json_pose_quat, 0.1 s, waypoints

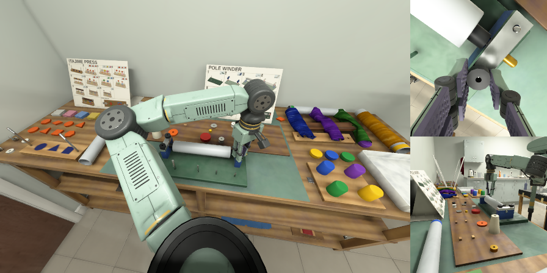R 572 -126 105, 0 0 -100, 51 -86 0, 24. Base. Head 2 45. Camera 237 2 530, 71 2 -71, 3 -100 0
{"arm": {"position": [0.572, -0.126, 0.105], "rotation": [0.001, 0.965, 0.263, -0.002], "gripper": 0.024}, "base": [0.000, 0.000, 0.000], "head": [0.032, 0.785]}

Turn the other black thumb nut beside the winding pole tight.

{"arm": {"position": [0.573, -0.124, 0.106], "rotation": [-0.001, 0.983, -0.184, 0.002], "gripper": 0.000}, "head": [0.026, 0.785]}
